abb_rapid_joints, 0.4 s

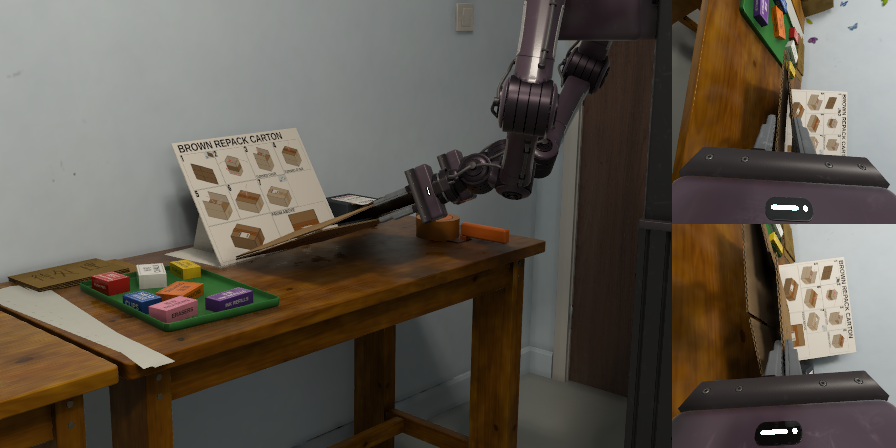R joints 27 24 -103 82 56 -30 -30, 451 0 159, 87 29 -40, 44 -11 89, 3. L joints -2 23 -67 83 74 -26 108, 429 187 152, 86 33 -39, 45 -10 89, 24. Torso joints 925. Base. Camera -505 1778 520, 54 -82 -21, -84 -55 0
T_ROB_R: MoveAbsJ [26.5,24.4,-103.0,82.4,55.6,-29.9,-29.8], vmax, fine, tool0;
T_ROB_R: g_MoveTo 2.8;
T_ROB_L: MoveAbsJ [-1.9,22.9,-66.9,82.8,73.8,-25.7,108.3], vmax, fine, tool0;
T_ROB_L: g_MoveTo 24.0;
Set_torso [924.9];
Set_base [0.0,0.0,0.0];

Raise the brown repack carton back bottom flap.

T_ROB_R: MoveAbsJ [26.9,24.8,-102.5,83.8,55.7,-30.4,-30.3], vmax, fine, tool0;
T_ROB_R: g_MoveTo 0.0;
T_ROB_L: MoveAbsJ [-1.9,22.8,-66.9,82.7,73.9,-25.6,108.2], vmax, fine, tool0;
Set_base [0.0,-0.1,0.0];
